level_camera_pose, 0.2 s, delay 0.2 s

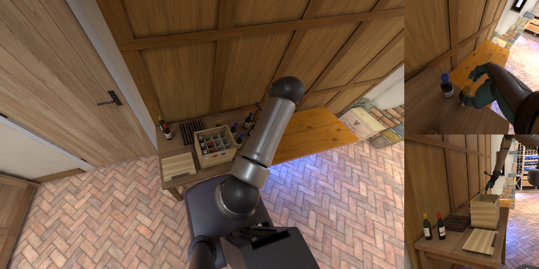R 412 786 643, -20 91 36, 88 0 48, 48, tips 15 15 124, 24 78 126, 6 79 125, -10 40 66, -22 39 59. Base. Camera 991, 0 84 55, 100 0 0
R603696411480591536588500548048t500500500i500500500m500500500r500500500l500500500 B500500500

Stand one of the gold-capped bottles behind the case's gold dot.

R602700411480591536587500549026t500512500i500487500m500488500l501501499
